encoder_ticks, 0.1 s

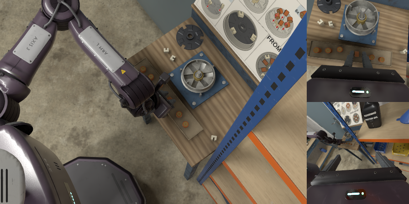R joints 83 128 -70 121 -49 56 -88, 348 -392 315, 52 69 -51, 54 -72 -43, 110. L joints 89 38 -106 115 -72 -38 -2, 496 137 53, 50 8 -86, 21 -98 3, 26. Torso joints 727. Base. Camera 332 -192 1291, 9 26 -96, 89 -46 -4
2988,3501,1257,3426,1485,2686,1045,110,3066,2478,846,3354,1225,1619,2022,26,727,0,0,2048

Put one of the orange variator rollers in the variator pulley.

2989,3501,1260,3426,1483,2687,1047,110,3091,2439,817,3349,1194,1616,2086,26,726,0,0,2048
